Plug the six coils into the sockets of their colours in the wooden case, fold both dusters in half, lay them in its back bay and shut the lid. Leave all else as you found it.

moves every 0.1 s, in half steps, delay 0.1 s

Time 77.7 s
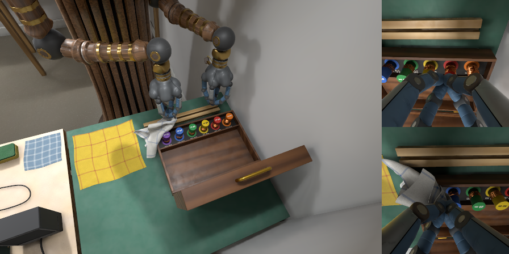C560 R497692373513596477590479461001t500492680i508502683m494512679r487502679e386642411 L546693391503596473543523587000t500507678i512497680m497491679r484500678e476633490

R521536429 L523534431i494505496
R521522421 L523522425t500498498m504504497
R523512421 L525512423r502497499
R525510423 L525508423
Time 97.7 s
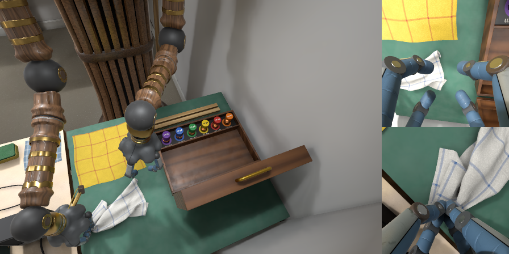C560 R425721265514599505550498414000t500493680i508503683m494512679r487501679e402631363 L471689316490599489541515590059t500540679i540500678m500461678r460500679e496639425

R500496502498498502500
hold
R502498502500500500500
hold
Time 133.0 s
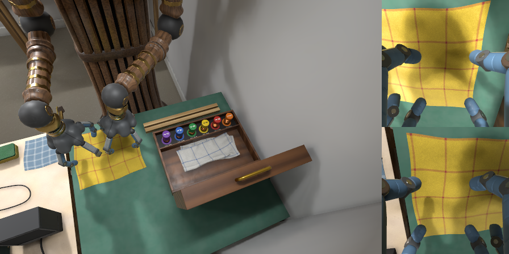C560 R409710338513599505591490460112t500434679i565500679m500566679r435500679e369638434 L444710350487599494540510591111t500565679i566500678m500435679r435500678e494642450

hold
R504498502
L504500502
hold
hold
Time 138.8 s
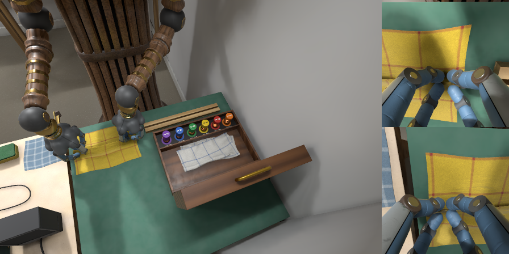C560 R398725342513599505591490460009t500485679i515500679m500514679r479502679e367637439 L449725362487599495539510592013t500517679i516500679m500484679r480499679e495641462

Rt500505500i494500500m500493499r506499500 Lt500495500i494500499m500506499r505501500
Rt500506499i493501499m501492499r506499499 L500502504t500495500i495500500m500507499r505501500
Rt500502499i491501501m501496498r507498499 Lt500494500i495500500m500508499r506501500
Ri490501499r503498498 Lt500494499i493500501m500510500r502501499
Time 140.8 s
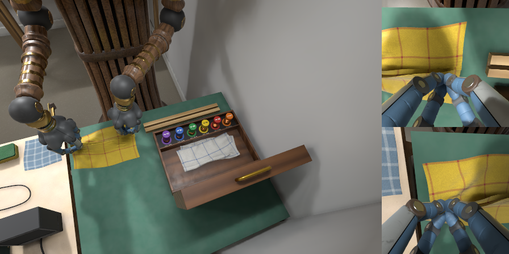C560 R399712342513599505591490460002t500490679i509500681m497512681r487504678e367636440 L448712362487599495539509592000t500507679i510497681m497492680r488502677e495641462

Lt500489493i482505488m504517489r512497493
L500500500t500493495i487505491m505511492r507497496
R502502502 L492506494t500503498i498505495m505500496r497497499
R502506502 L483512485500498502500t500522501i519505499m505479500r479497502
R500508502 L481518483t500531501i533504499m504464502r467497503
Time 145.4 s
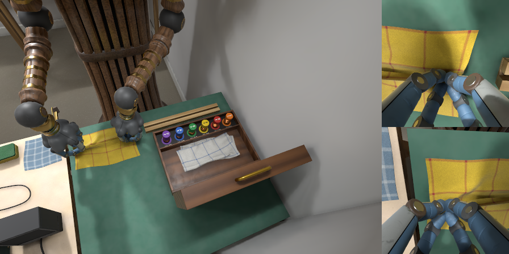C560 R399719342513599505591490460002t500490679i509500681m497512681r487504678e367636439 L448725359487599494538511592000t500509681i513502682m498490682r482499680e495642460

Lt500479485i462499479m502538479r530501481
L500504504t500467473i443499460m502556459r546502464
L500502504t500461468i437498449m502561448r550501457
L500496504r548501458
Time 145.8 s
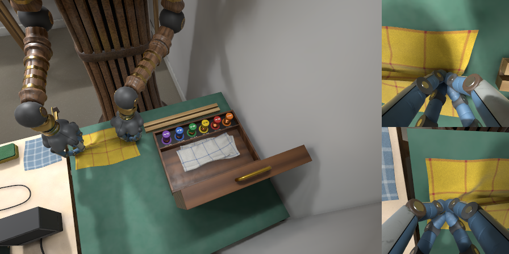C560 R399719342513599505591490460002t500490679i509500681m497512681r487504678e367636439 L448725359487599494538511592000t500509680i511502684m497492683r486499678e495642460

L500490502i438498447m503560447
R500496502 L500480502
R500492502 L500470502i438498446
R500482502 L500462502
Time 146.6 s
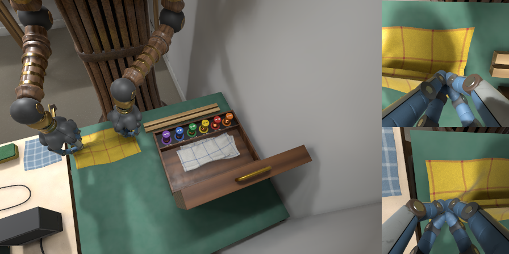C560 R399713342513599505591490460002t500490679i509500681m497512681r487504678e366636440 L448713359487599494537510592000t500509680i510502684m497492683r486499678e495642460

R500496502
R500498502
hold
hold
R500474502 L500474502
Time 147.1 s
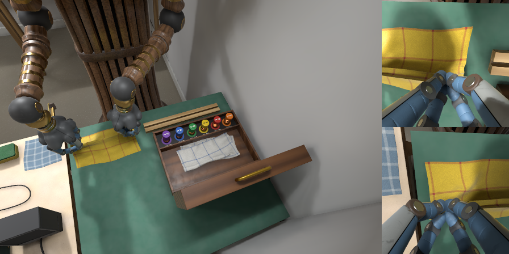C560 R399712342513599505591490460002t500490679i509500681m497512681r487504678e366636440 L448712360487599494537510592000t500509680i510502684m497492683r486499678e495642460

R500446502 L500446502
R502430502 L502430502
R508426506 L508428504
R533440515498500500500 L533440513500500498500
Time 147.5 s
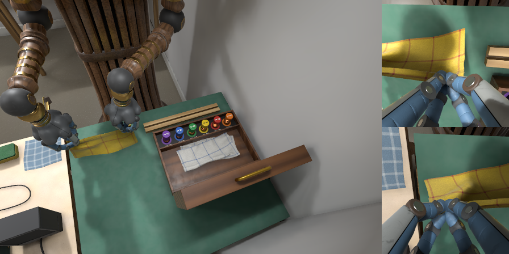C560 R399700342513599505591490460002t500490679i509500681m497512681r487504678e366636440 L448701360487599494538511592000t500509680i510502684m497492683r486499678e495642460

R565462527496500500500 L563462527498500496500e514496539
R589482536494500500500 L585484538494502496500
R598494540492502500500 L596496542494502496500
R602500544492502500500 L602502542494500494500
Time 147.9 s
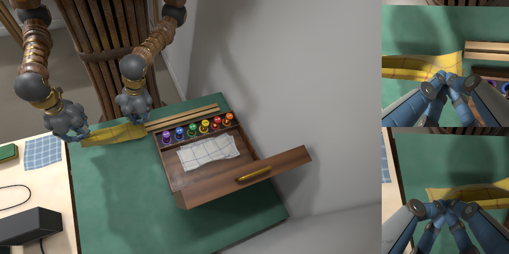C560 R414693348513599501591489460002t500490679i509500681m497512681r487504678e365635443 L462694365489599491539512591000t500509680i510502684m497492683r486499678e497641469

R602500542492500500500 L600502542494500494500
R600502540492500498500 L598502542494500494500
R598502540492500498500 L598502542494500494500
R600502540492500498500 L598502540494500492500
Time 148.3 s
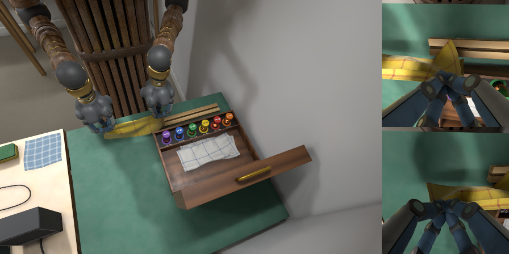C560 R438694358513599494590486460002t500490679i509500681m497512681r487504678e365635443 L487694376493599487539515591000t500509680i510502684m497492683r486499678e500635488

R600502540492500498500 L598502540492500492500
R600500540492500498500 L598502542492502494500
R598500542492502498500 L598502542494502494500
R598502542492502498500 L596502540494500494500e510476548
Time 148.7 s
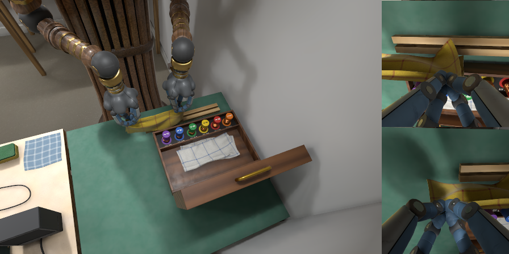C560 R458694366513598488590483460002t500490679i509500681m497512681r487504678e367637439 L506694384497598482541518589000t500509680i510502684m497492683r486499678e500631498

R598502540492500500500 L596502540492500494500
R598500538492500500500 L598502540492500494500
R599502536492500498500 L596502538494500494500
R595506524492500498500 L593504526494500494500
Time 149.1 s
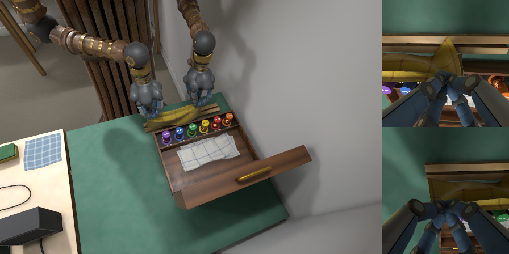C560 R480695375512598482590481460002t500490679i509500681m497512681r487504678e375640429 L528695393500597477542520588000t500509680i510502684m497492683r486499678e502626508

R588508506494500498500 L588508506494500494500
R567512471 L567514471
R547516440 L545516440r546501459
R531516421 L531514425
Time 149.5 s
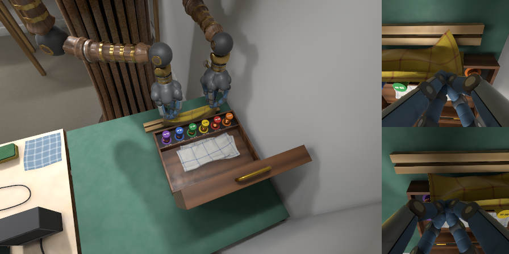C560 R498698371513597478590479461002t500490679i508500681m497512681r487504678e389642412 L546698389503597474543522588000t500509680i510502684m497492683r486499678e504629503

R525512417 L525510419
R523506419500500498500 L523506421
R525504423 L525506423
R525512423 L525512425
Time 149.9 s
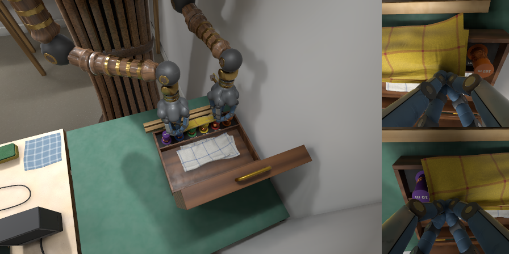C560 R505700354513597478590479461002t500491679i508500681m497512681r487504678e397641401 L553700371503597475543522588000t500509680i510502684m497492683r486499678e506637483

R523524425 L523524427
R521540435 L521540433
R518552441 L518550441
R516556447 L518554447
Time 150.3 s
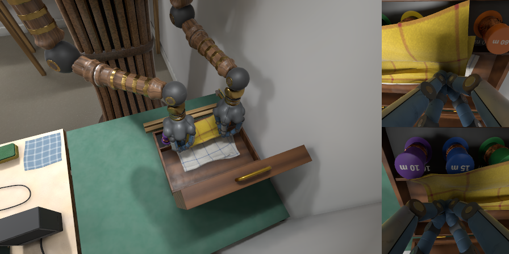C560 R511709338513597478590479461002t500491679i508500681m497512681r487504678e404639391 L559709356503597475543521588000t500509680i510502684m497492683r486499678e505641464

R516552445 L516552447
R519536439 L521536439
R523518431 L523518431
R518516443 L518514441
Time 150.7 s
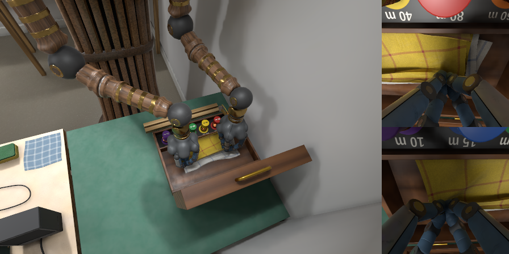C560 R516717325513597478590479461002t500491679i508500681m497512681r487504678e411635381 L564718342502597475543522588000t500509680i510502684m497492683r486499678e503642446

R512520460 L512520462
R503512484 L505512484
hold
L498498504
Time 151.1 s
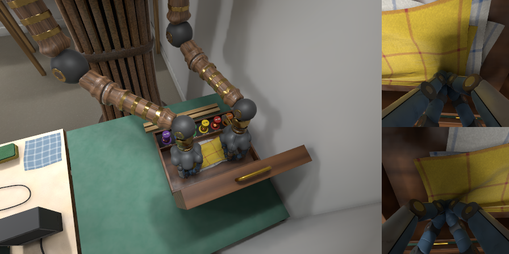C560 R518720319513597478590479461002t500491679i508500680m497512681r487504678e415633377 L566720337503597475543522588000t500509680i510502684m497492683r486499678e502641439

hold
hold
hold
R498500498
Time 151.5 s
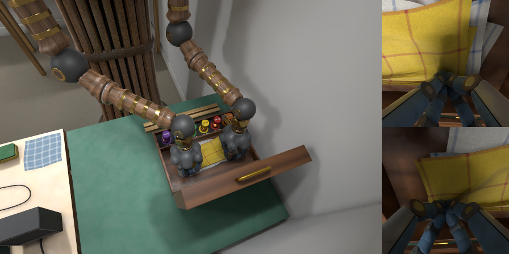C560 R518720319514597478590479461002t500491679i508500680m497512681r487504678e414633377 L566721337503597475543522588000t500509680i510502684m497492683r486499678e502641439

R496500500 L496498500
hold
hold
R498498500
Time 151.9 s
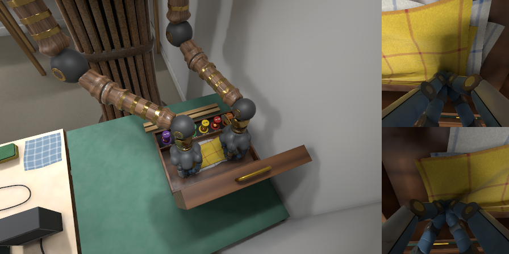C560 R517720319514597478590479461002t500491679i508500680m497512681r487504678e414633377 L565721337503597475543522588000t500509680i510502684m497492683r486499678e502641439

hold
Rt500536472i452500454m503448453r545496460 Lt500462469i441498451m503558450r546501460
Rt500524481i466500470m503461467r533496473 Lt500475480i454498465m503542469r534501473
R498496500t500498496i497500492m503491489r506496492 Lt500499493i486498486m503513487r507501492
Rt500482499i521500500m503515497r486496500 L498496502t500517499i516498495m503482496r487501500
R498494500t500480501i522501499m503519499r482496502 L498492500t500518499i524496497m504474498r483500502
R500482494t500480502i523501501m502523503r480497505 L500476492t500521501i523496496m503471498r481500504
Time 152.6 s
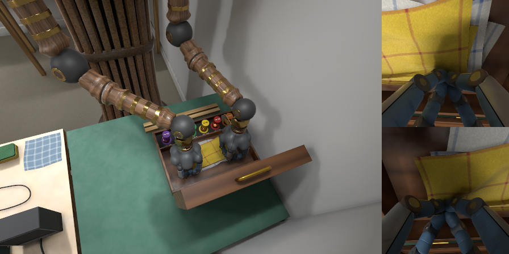C560 R518720319513597478590479461015t500481677i517499678m500515676r483501675e414633377 L565720337503597475543522588010t500518678i515502679m498488678r482500675e502641439

R502466490t500492501i510500500m500511502r490499502 L503456486t500509501i513499500m501484500r491500503
R502450504500498496500t500499500i502500501m500503501r498500501 L500434492t500502501i502500500m500497500r498500501
R503442524502496492500t500503500i498500501m499498500 L498420504i498500501m500503501
R512458541507496486500 L496422512t500498500
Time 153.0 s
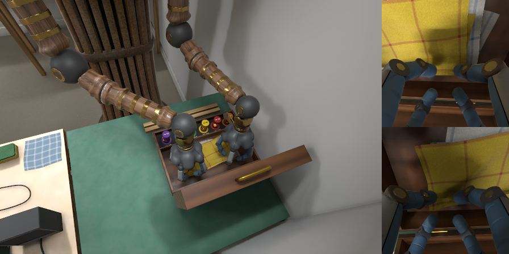C560 R518712319516596479590477462043t500468679i532500679m500531679r469499679e412634379 L566710335503597475543522588044t500531679i532500679m500467678r469500679e502641438

R522478547509494480500 L494438512i498500500r501500500
R522492541507494480500 L496466506500500500500
R517496529507496484500
R509498514504498490500
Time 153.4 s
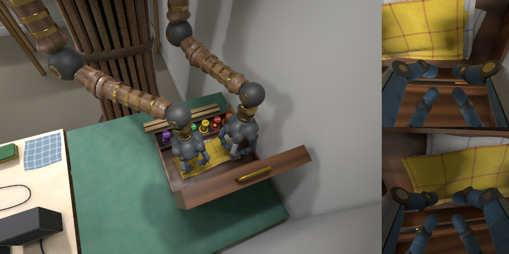C560 R523707327527595484588469464040t500470679i530500679m500530679r470500679e409636383 L565699337504597474543522588040t500530679i530500679m500470679r470500679e502641439

hold
hold
hold
hold
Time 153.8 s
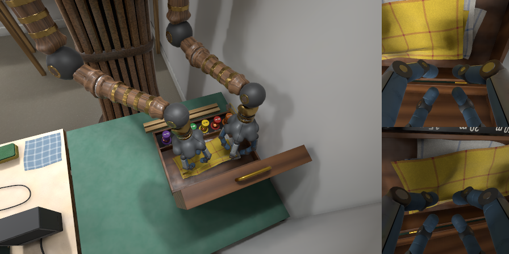C560 R524707329531594486587466464040t500470679i530500679m500530679r470500679e408636384 L566699336504597474543522588040t500530679i530500679m500470679r470500679e502641439

hold
R498496502
R496496504 L496496502
hold
hold
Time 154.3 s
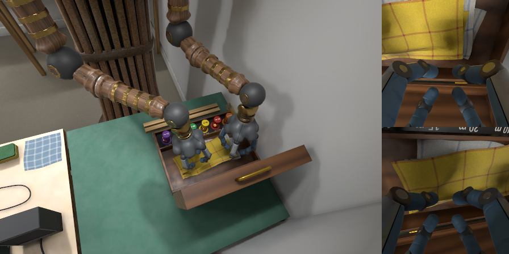C560 R524707329531594486587466464040t500470679i530500679m500530679r470500679e408636384 L565699337504597474543522588040t500530679i530500679m500470679r470500679e502641439

hold
R498506500t500497500i503500500m500503500r498500500
R500514500t500491500i508500500m500509500r492500500
R500516502t500486500i513500500m500514500r487500500
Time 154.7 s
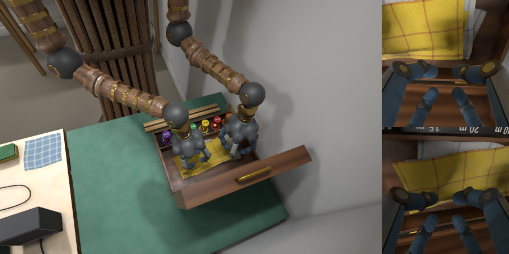C560 R524708329531594486587466464041t500470679i530500679m500530679r469500679e408636384 L565699337504597474543522588040t500530679i530500679m500470679r470500679e502641439

R498514502t500483500i517500500m500517500r483500500
R498516502t500483500i518500500m500518500r482500500 L498498502
R498516500t500483500i519500500m500519500r481500500
R498514500502500500500t500483500i519500500m500519500r481500500
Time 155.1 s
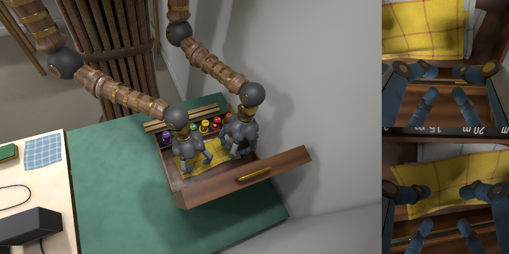C560 R524712329531594486587466464077t500451679i547500679m500547678r453500679e408636384 L565699337504597474543522588040t500530679i530500679m500470679r470500679e502641439

R498512502t500482500i519500500m500519500r481500500
R498510502t500485500i516500500m500516500r484500500
R498510502
R498510502
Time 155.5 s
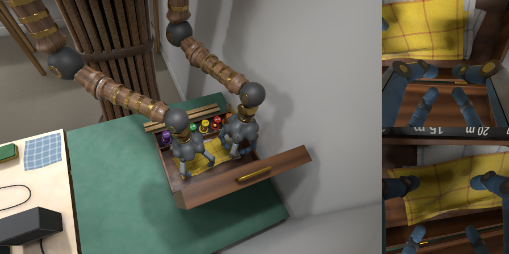C560 R524715329531594487587466463121t500429679i569500679m500570679r431500679e409636383 L565699337504597474543522588040t500530679i530500679m500470679r470500679e502641439

R498508502
hold
hold
R498502510502500500500
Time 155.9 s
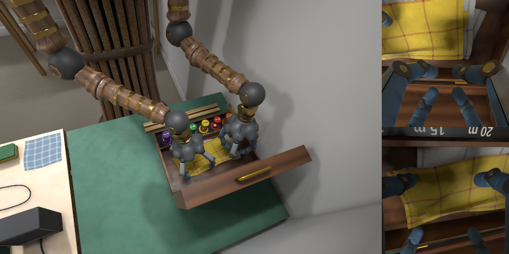C560 R524716329531594487587467463128t500426679i574500679m500574679r426500679e409636383 L565699337504597474543522588040t500530679i530500679m500470679r470500679e502641439

R497504516506500502500t500498500
R497504520506500502500
R497504520506500500500
R497504522508500500500t500497500
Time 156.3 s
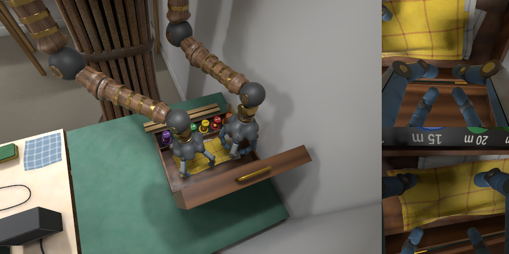C560 R524717332529595490588470462128t500427679i574500679m500574679r426500679e410635382 L565699337504597474543522588040t500530679i530500679m500470679r470500679e502641439

R497502520508500502500
R498496512
R498486506502500500500
R496476502
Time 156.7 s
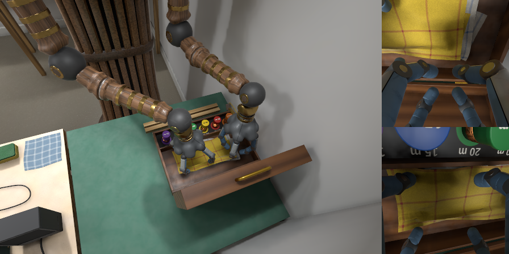C560 R524716335527596495588473461131t500424679i574500679m500574679r426500679e411635382 L565699337504597475543522588040t500530679i530500679m500470679r470500679e502641439

R494468500500500500500t500501500
R492452496500500504500
R488436494498502508500
R480418491498502510500
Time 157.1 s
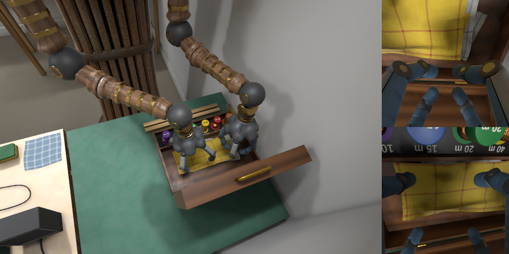C560 R523706334525597494589475461130t500425679i574500679m500575679r426500679e410635382 L565699337504597474543522588040t500530679i530500679m500470679r470500679e502641439

R468408493497502514500
R444420502497502514500
R419442511497502514500
R403462518499502514500
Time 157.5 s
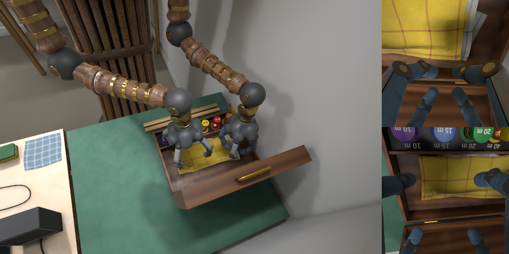C560 R514691334517598492590481460130t500425679i574500679m500575679r426500679e409636383 L566699337503597474543522588040t500530679i530500679m500470679r470500679e502641439

R397472522501502514500
R395480524501500514500
R401482522501500512500
R413484518501502512500
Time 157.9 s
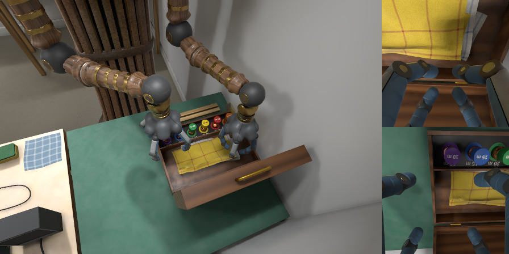C560 R492685338509599492591489460130t500425679i574500679m500575679r426500679e399640393 L565699337504597474543522588040t500530679i530500679m500470679r470500679e502641439

R429488515500502510500
R458494510
R484498505500500504500
hold
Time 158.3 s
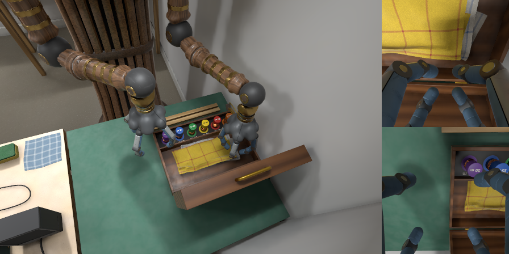C560 R479683340504600492591493459130t500425679i574500679m500575679r426500679e393641402 L565699337504597474543522588040t500530679i530500679m500470679r470500679e502641439

hold
hold
R498498502 L494514510500502502500t500503500i503500500m500498500r497500500
L489532516500502506500t500508500i508500500m500492500r492500500
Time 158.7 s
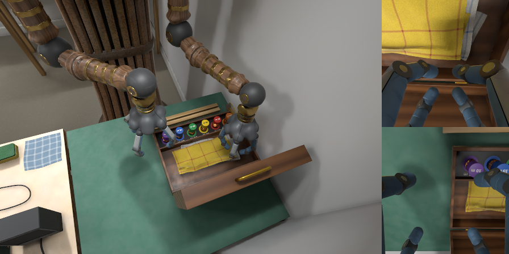C560 R480683340503600492591494459130t500425679i574500679m500575679r426500679e393641401 L565700337503597475543522588041t500530679i530500679m500470679r470500679e502641440

L489538520498502508500t500513500i513500500m500487500r487500500
L487538519498502510500t500516500i517500500m500483500r483500500
L487540519500502510500t500517500i518500500m500481500r482500500
L489538518500502508500t500518500i519500500m500481500r481500500
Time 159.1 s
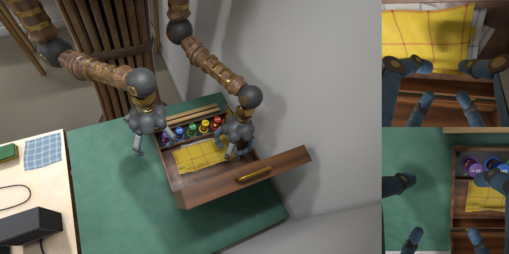C560 R480683340503600492591494459130t500425679i574500679m500575679r426500679e393641401 L562709341496596474543526587075t500548679i547500679m500453679r453500679e503642443

L491530514498502506500t500518500i519500500m500481500r481500500
L494524510498500504500t500518500i519500500m500481500r481500500
L494518508500500502500t500515500i516500500m500484500r484500500
L496512504
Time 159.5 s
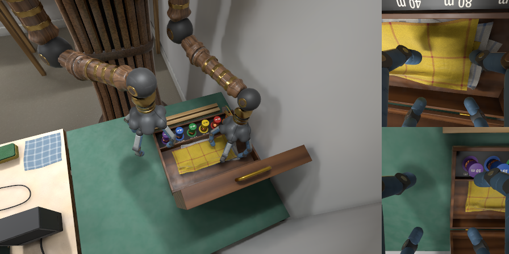C560 R480683340503600492591494459130t500425679i574500679m500575679r426500679e393641401 L561715343492596473542528586115t500568679i567500679m500433679r433500679e503642445

L498510502
L498510500
L498506502
hold
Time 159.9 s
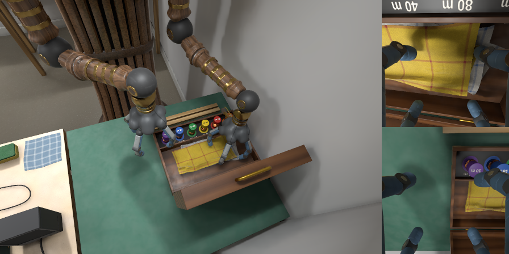C560 R480683340503600492591494459130t500425679i574500679m500575679r426500679e393641401 L561718343492596473542527586129t500574679i574500679m500426679r426500679e503642445

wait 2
L494502508502500502500
L491502516506500504500t500502500
L491502520506500504500
L491502520506500502500
